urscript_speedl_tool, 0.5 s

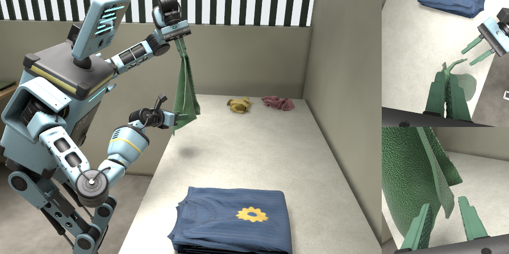R -37 513 1247, 67 22 70, 73 -5 -68, 36. L -29 278 1329, 30 86 -42, -95 32 -2, 5. Base. Camera 1540, 0 41 91, 100 0 0

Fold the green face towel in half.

speedl(in_tool([0.003, -0.001, 0.084, 0.00, 0.00, 0.00]), a=5) # right
rq_move(171) # right
speedl(in_tool([0.000, 0.000, 0.000, 0.00, 0.00, 0.00]), a=5) # left
rq_move(255) # left
set_base([0.000, 0.000, 0.000])
